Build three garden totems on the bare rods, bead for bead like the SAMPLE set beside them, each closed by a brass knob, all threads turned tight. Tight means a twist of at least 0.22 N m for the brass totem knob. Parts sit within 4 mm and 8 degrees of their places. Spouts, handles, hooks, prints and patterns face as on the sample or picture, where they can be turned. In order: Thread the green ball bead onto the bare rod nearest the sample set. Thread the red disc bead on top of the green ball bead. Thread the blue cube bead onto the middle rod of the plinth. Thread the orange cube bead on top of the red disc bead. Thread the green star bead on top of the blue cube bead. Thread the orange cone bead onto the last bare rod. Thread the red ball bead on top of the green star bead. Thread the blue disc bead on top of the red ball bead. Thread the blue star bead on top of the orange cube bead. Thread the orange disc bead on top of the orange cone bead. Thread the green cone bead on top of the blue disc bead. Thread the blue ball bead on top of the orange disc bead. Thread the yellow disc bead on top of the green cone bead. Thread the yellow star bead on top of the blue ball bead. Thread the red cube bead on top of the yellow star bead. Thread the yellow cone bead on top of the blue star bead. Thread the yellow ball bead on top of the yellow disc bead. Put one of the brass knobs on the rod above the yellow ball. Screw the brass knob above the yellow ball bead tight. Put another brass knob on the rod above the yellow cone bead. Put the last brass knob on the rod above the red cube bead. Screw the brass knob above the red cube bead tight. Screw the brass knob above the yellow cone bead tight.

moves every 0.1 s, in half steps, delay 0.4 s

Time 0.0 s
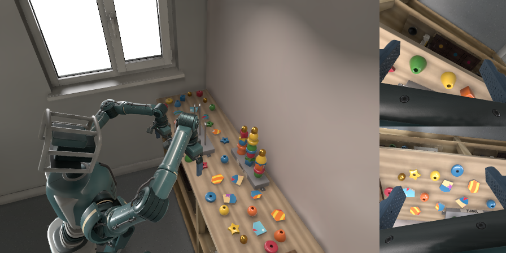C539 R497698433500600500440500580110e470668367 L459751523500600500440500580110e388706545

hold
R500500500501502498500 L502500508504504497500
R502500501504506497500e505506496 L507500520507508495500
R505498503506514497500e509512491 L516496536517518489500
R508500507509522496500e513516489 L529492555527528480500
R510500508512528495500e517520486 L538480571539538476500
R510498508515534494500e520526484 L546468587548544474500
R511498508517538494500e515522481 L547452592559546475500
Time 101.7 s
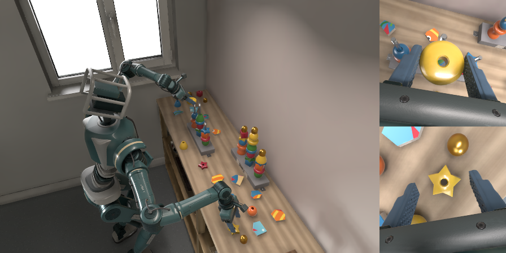C539 R547778417532594487462500408070e460731395 L500716577565572522532500405057e405681611

R500524500e502506501 L515516506
R500516500500500500460 L504518502e500502500
R500510500500500500460 L500518500
R500506500500500500460 L498518499
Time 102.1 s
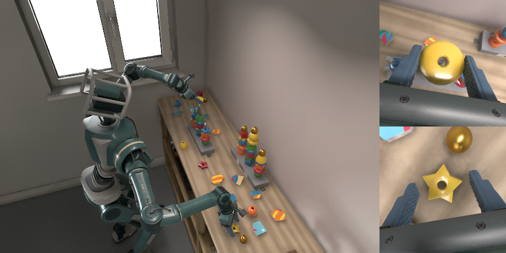C539 R547787417532594487463500407070e460730395 L510717580565573523532501405057e411684608

R500504500500500500460 L500524500
R500502500500500500490 L500530500
R500502500500500500490 L500538500
R500500500500500500490 L500548500
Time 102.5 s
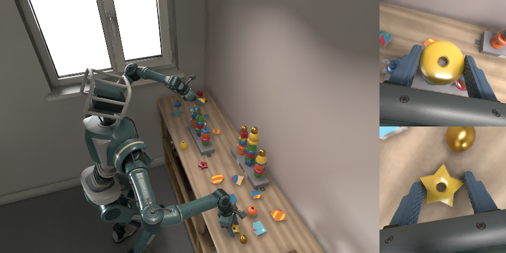C539 R547791417532594487462500407052e460731395 L512721580565572523532501405057e412685608

R500490500 L500554500
R499476502 L500554500
R496450507 L498546499
R491432520500498500500 L498532499
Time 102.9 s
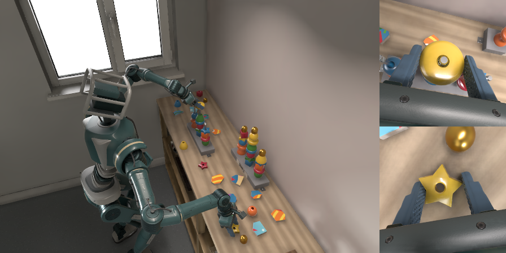C539 R547791417532594487462500407051e460731395 L512728580565572523532501405057e413687609

R480432544500494500500e502504501 L500522500
R469444569502490501500e505506503 L500514500500500500515
R462458586500488500500e510500503 L500506500
R461470592500488500500e517496507 Le498496499
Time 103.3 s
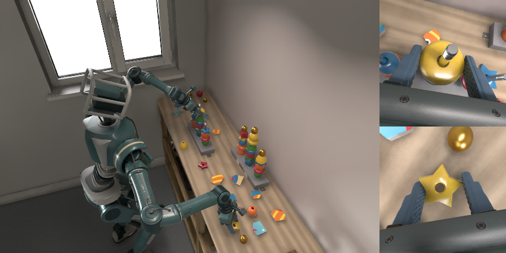C539 R546784418532594487463500407051e460731395 L511739580565572523532501405057e414691611

R459482596499488502500e523496508
R458486598502486501500e529492514
R456494597502486501500 L496498498
R458494598502488501500 L492494498
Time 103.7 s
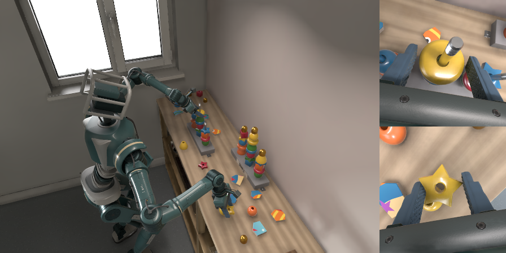C539 R540773433533594489469500405051e461731396 L511742580565572523532501405071e415693611

R456498597500488500500 L484486496
R456500597500486500500 L477478492
R456500597500486500500 L467470489
R458500598502488501500 L462466486
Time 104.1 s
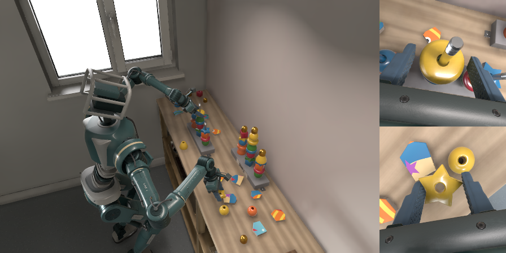C539 R532770451534594492477500403051e466730398 L511741580565572523532501405072e415692611

R458500598502488501500 L459472487
R458500598502486501500 L462482486
R459500591500488500500e563476569 L467498489
R463500580500490500500e554472568 L473512492
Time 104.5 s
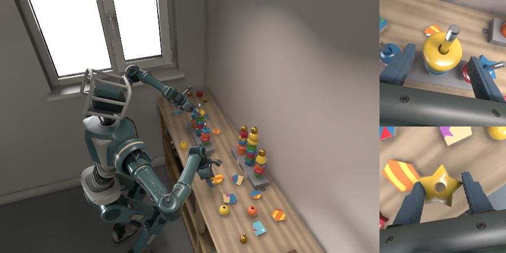C539 R523770474534594495487499401051e477726404 L506736578565572523532501405072e412689612

R474498559500492500500 L482514495
R484500537 L489512494
R493500517
R497500505500498500500 L498504499
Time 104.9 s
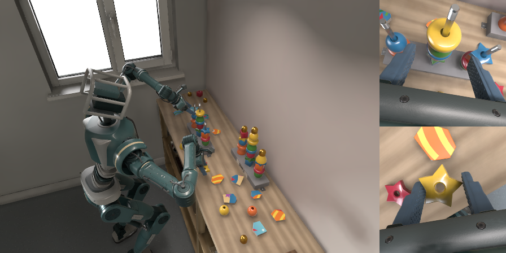C539 R514770493535594498496499400051e492722417 L498733576565572523532501405072e407686613

hold
hold
hold
R501492498e499494497 L500492500e498488499
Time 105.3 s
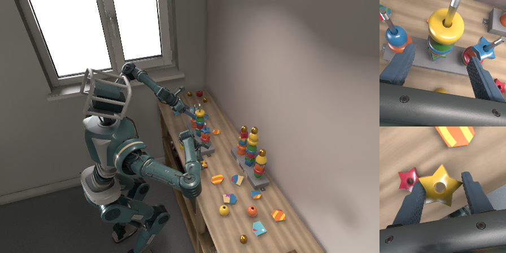C539 R512770500535594499499499400051e497719426 L496735575565572523532501405072e407686614

R500480500e499480497 L500478500e498474499
R500464500e500464500 L500464500e498460499
R500452500e500456500 L500454500e498456499
R500444500e498454499 L500446500e498454499
R500448500e500456500 L500446500e498456499
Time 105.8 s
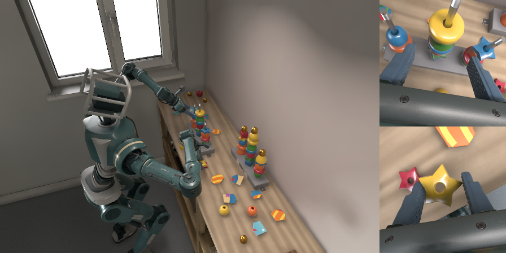C539 R511769500535594499499499400051e497719426 L496735575565572523532501405072e406686614

R500458500e500458500 L500456500e500458500
R500458500e500458500 L500460500e500458500
R500458500e500458500 L500460500e500458500
R500460500e500458500 L500460500e500458500
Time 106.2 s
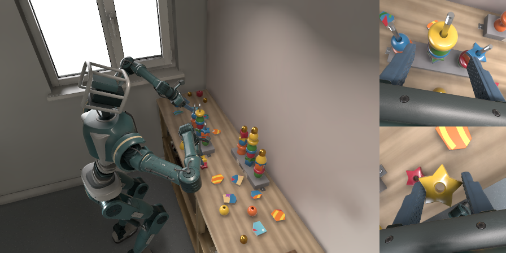C539 R511760500535594499499499400051e497710426 L496725575565572523532501405072e406677614

R500462500e500458500 L500460500e500460500
R500462500e500460500 L500462500e500460500
R500460500e500460500 L500460500e500460500
R500464500e500462500 L500466500e502462501
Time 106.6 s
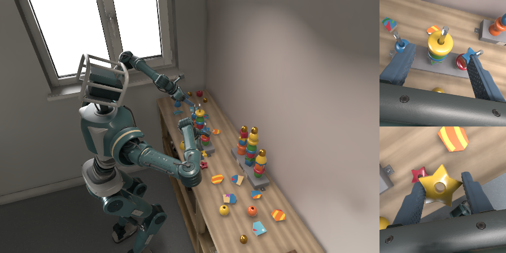C539 R511750500535594499499499400050e497701426 L496715575565572523532501405072e406668614

R500474500e500466500 L500476500e504468502
hold
hold
hold
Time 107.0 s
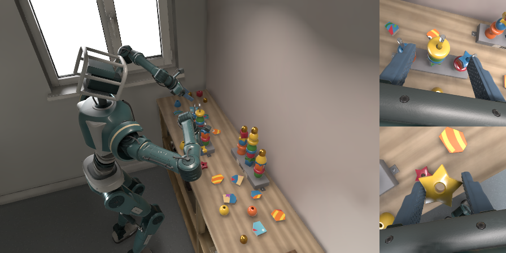C539 R512741500535594499499499400050e497693426 L496707575565572523532501405072e406659614

hold
hold
B500501499
B502504496
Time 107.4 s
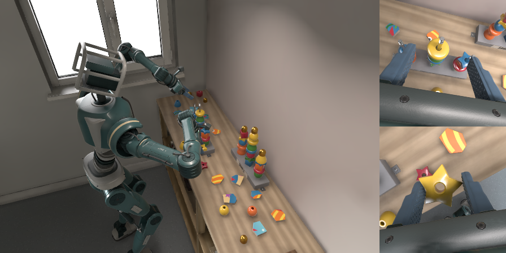C539 R511740500535594499499499400050e497689426 L496705575565572523532501405072e406656614

B505510490
B508516484
B510522478
B512527473
B515531469
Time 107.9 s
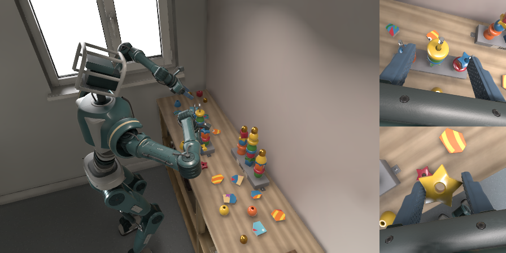C539 R511739500535594499499499400050e497689426 L496705575565572523531501405072e407656615

B516534467
B517536465
B518536464
B518535464
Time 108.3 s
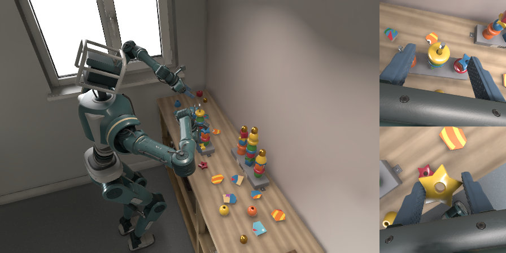C539 R509739502535594497493499400050e490689429 L499705578567572519526501403072e411655622

B517534465
B515532468
B513528472
B511523477
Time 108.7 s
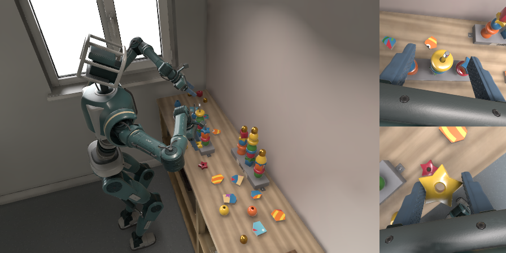C539 R506739506534594494484499401050e479689435 L502705582568572513517501402072e420655636

B508518482
B505512488
hold
hold
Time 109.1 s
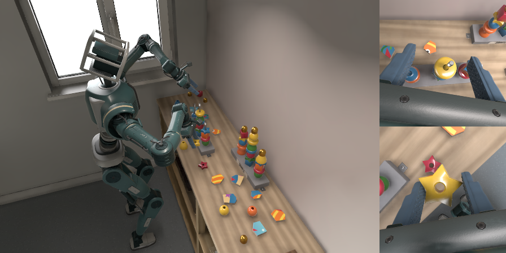C539 R503739509534594491475499403050e470689441 L507705586569572506507501400072e430655647

hold
hold
hold
L500500500
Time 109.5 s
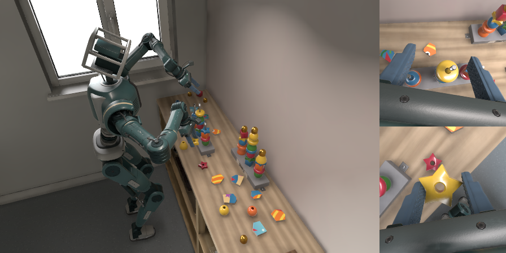C539 R501739512533594489470499405050e466689444 L509705588569572503503501400072e434655651

hold
hold
hold
R498498512500498500500 L500502509500496500500
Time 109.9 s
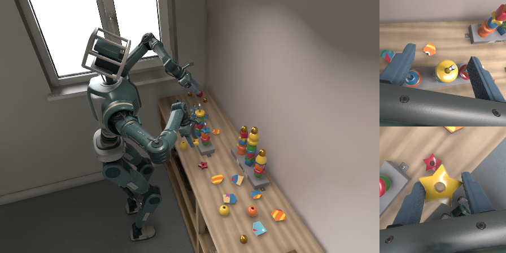C539 R502739511533594489470499404050e466689444 L509705588569572503503501400072e434655651

R496496528 L498504520500492500500
R493494553500494500500 L498508540498486499500
R491490575500490500500 L498512558498480499500
R490488593500488500500 L498516574500474500500
R488486601502488501500e559474587 L496518582502470501500
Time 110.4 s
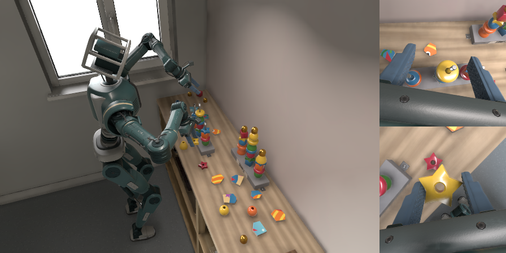C539 R501739513533594489471499404050e467688445 L509705589569572504505501400072e434656651

R489486603502488501500e554474593 L496518587500468500500
R488486605503488499500e546478598 L495518588500468500500
R488486605501486498500e539482599 L496518587500470500500
R486486604500486500500e531484601 L496518587500470500500
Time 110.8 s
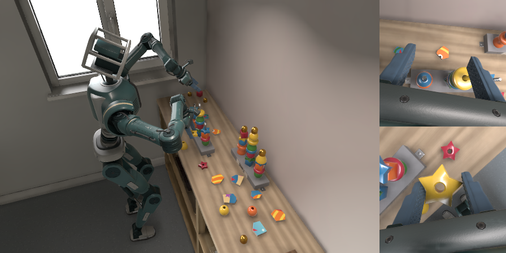C539 R500737529534594491477499403050e478685456 L508708601568572514520501402072e432657655

R487488602500488500500e523484599 L496518587500468500500
R489488603502488501500 L496518587500468500500
R489488603502486501500 L497518585500468500500e487506516
R486492604500486500500 L496518587502468501500
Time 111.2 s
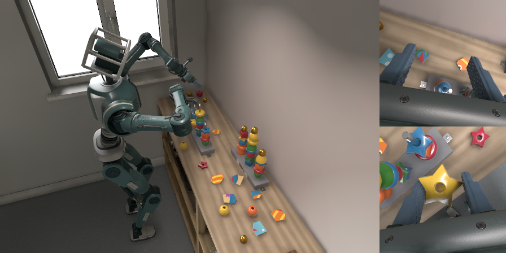C539 R498734551535594495487499401050e488681477 L508712619563572529541501409072e428659661

R486494604501488498500 L494518586502468501500
R489494603501488498500 L495520584500470500500
R490494597502488501500 L494516577500472500500
R489496586502488501500 L496514566500476500500
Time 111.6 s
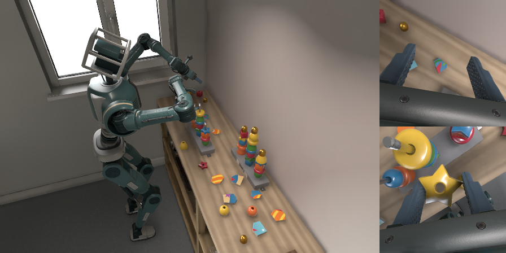C539 R496732572534594498496499400050e492678498 L507716637555572543561501421072e425661665

R493498562 L497508546500482500500
R496500541501494498500 L498506529500490500500
L499502511500496500500
R500500504
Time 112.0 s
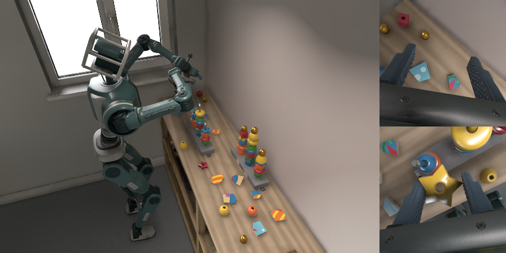C539 R493731593534594500504499400050e491678518 L506719654544572553576501435072e423664669

hold
hold
R512502500 L500500500
R528506499
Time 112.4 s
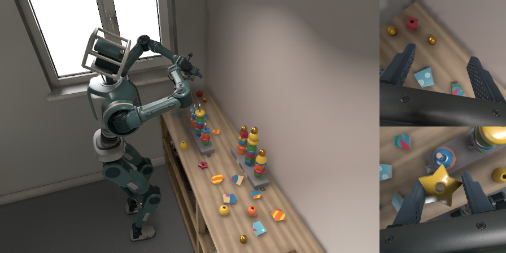C539 R493731601535594502508499400050e489678526 L505720660540572556580501441072e422666670

R544514499
R550518500
R538520501
R521520500
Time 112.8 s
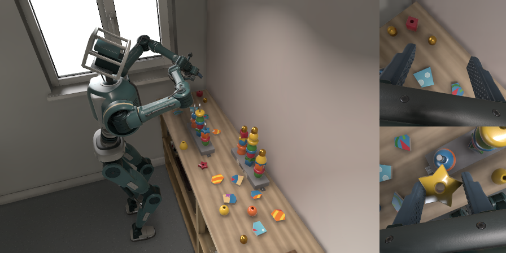C539 R494731601535594502508499400050e489678526 L505720660541572556580501440072e422666670

R507520499
R502518501
R500520500
R498524499
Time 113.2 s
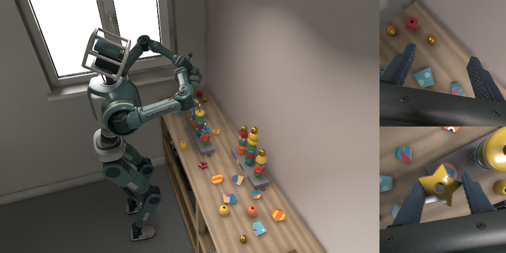C539 R503735601535594502508499400050e490681525 L505720660541572556580501440072e422666670

R498530499
R500536500
R500546500
R500552500
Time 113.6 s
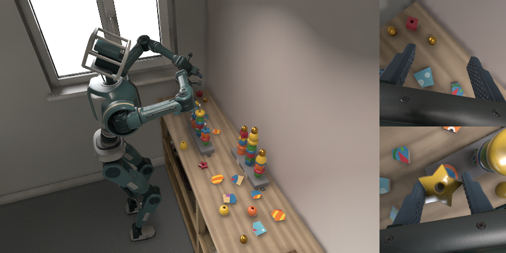C539 R503739601535594502508499400050e490683525 L505720660541572556580501440072e422666670

R500546500
R500534500
R500522500
R499514502500500500520
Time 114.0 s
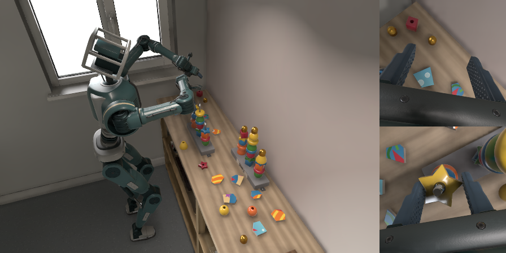C539 R503747600535594502508499400050e491687525 L505720660541572556580501440072e422666670

R499506502
R498504499
hold
hold
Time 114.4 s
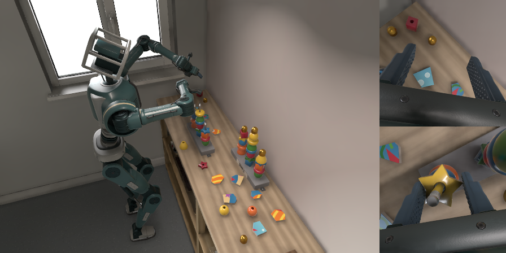C539 R504754600535594502508499400050e491691525 L505720660541572556580501440072e422666670

hold
hold
hold
hold
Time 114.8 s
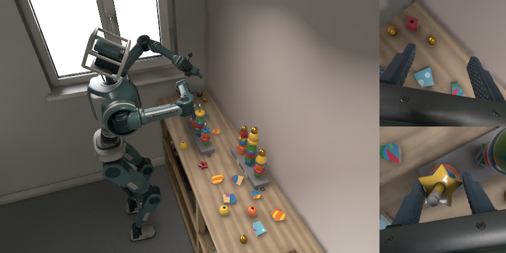C539 R503754600535594502508499400057e491691526 L505720660541572556580501440072e422666670

hold
R500486500 L501510510500498500500
R500470500 L502524522500496500500e502506501
R494450494 L503546540500492500500e503518506
R482442483 L506564556500490500493e506530510
R462454461500504496500 L505578569500488500500e507540513
